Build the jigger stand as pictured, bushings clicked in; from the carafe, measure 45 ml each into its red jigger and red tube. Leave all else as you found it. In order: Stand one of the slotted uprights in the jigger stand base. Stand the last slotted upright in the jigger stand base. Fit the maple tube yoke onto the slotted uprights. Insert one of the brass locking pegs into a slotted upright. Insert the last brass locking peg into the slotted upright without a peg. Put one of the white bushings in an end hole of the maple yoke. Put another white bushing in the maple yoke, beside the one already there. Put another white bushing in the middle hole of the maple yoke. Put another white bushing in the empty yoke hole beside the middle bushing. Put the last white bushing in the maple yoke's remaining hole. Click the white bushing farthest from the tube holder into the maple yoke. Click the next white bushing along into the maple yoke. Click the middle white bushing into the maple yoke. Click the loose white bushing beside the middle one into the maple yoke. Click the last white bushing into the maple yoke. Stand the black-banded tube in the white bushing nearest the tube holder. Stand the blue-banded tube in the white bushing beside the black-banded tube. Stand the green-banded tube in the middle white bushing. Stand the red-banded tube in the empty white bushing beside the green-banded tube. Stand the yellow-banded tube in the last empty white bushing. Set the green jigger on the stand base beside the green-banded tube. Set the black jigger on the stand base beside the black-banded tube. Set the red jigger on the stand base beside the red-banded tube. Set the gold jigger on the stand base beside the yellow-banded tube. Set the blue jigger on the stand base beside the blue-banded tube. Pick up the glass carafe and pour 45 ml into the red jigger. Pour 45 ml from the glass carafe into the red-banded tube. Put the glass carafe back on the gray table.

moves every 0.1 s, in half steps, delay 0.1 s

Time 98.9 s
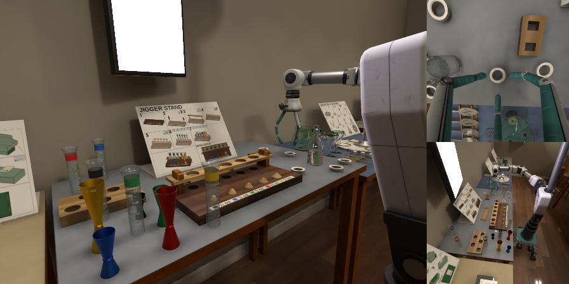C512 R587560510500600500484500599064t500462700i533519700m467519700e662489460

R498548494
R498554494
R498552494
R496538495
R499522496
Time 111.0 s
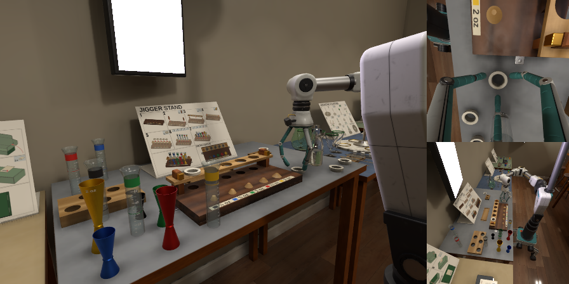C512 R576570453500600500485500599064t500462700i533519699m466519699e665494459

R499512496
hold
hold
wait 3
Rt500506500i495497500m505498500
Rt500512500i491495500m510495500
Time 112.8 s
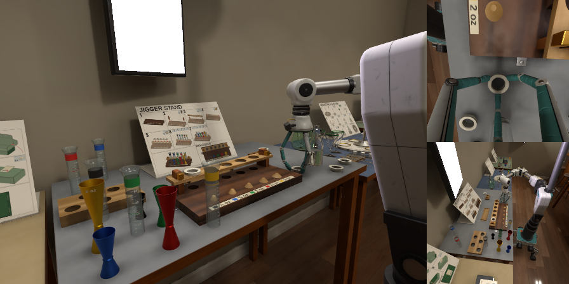C512 R576571453500600500485500599043t500474699i524515699m475515699e665492459

R464442467
R442440450
R418442431
R399450415e380464525
R387456407
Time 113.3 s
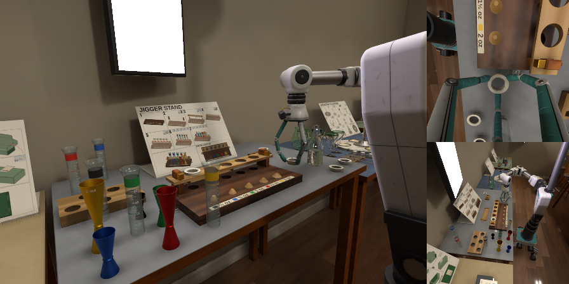C512 R565559443500600500485500599043t500474699i524514699m475515699e648487464

R380460405
R375466411
R370472427e356480494
R363480446e357482482
R355488465e363490474
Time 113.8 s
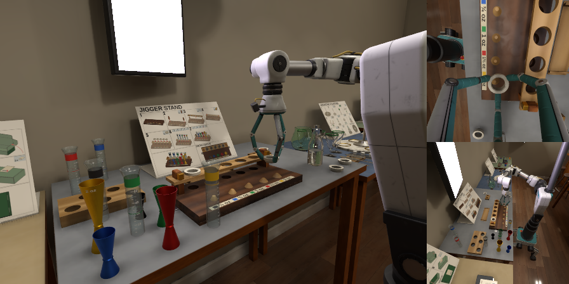C512 R538552425501600500485500599043t500474699i524514699m476515699e614480464

R350494478e368498468
R347496486e373506461
R355500489e382508456
R370502492e396508454
R398506494
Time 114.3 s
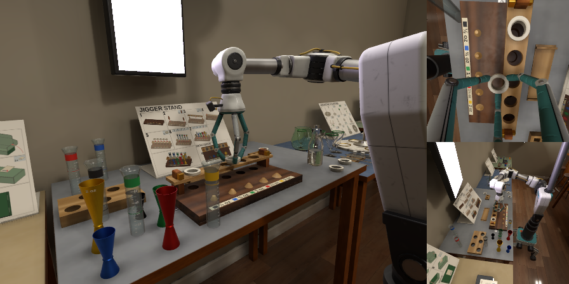C512 R506551421501600499485501599043t500474699i524514699m476515699e585480455

R432510497
R462510498
R483508499
R494504500
R499502498
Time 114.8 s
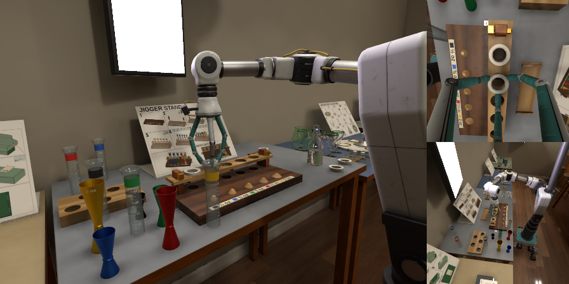C512 R494553421500600500485501599043t500474699i524514699m476515699e578481451

Rm526486491
hold
hold
hold
hold
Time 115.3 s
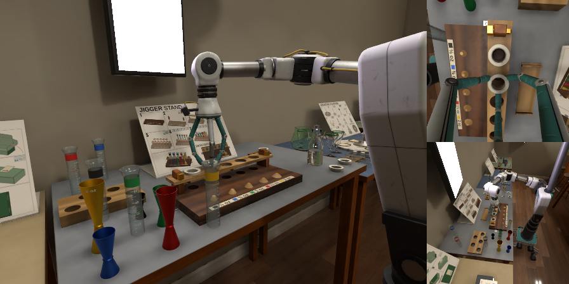C512 R494554421500600500485500599043t500474699i525514699m476515699e578481451

hold
R499500496
R499502493
R501506492
R501510492i473485490m525485491
R500510494
hold
R500504497
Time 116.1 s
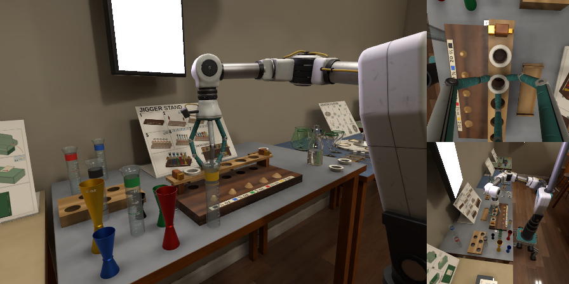C512 R494555420500600500485500599042t500474699i524515699m476515699e578482451

hold
hold
hold
R499498498
hold
hold
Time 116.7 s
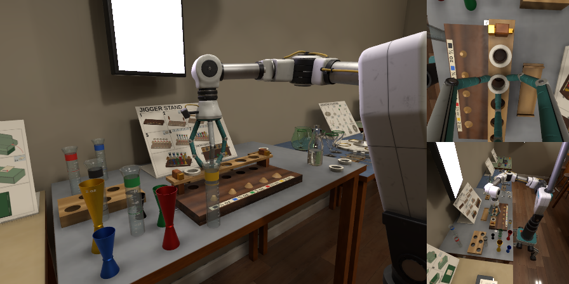C512 R494555420500600500485500599042t500474698i524515699m476515699e578482451

hold
Rt500516496i476486492m523487492
R500500497t500507498i489493497m511494497
Rt500499500i501500500m500500501
Rt500499500i501501500m499500500
Rt500499500i501501500m498501500
Rt500498500i501501500
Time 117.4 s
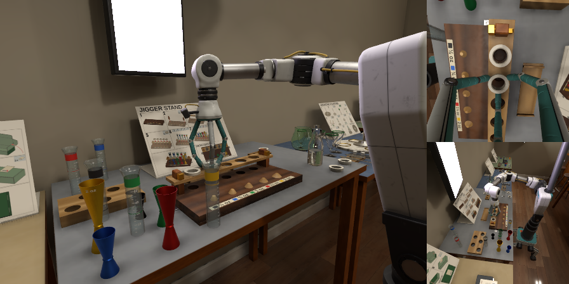C512 R494555420500600500485500599047t500472699i526516699m474516699e578482451

Rt500496500i503501500m497502500
Rt500491500i507503500m494503500
Rt500492501i506503500
hold
hold
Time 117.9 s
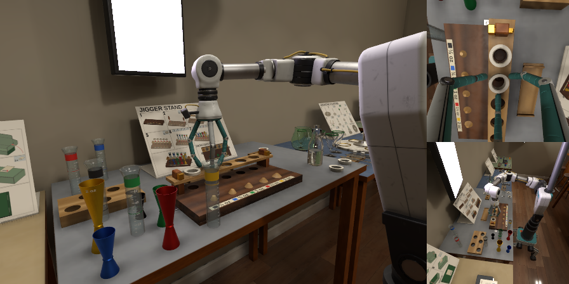C512 R494555420500600500485500599062t500463699i533519699m468519699e578482451

R499492496
R499484496m499500500
R503468497
R511454501
R532448507
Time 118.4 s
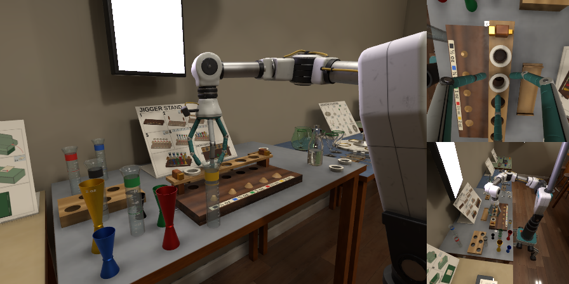C512 R494552420500600500485500599064t500462700i533519699m467519699e579480451

R557454515
R586472524
R612492534
R630506536
R640514539
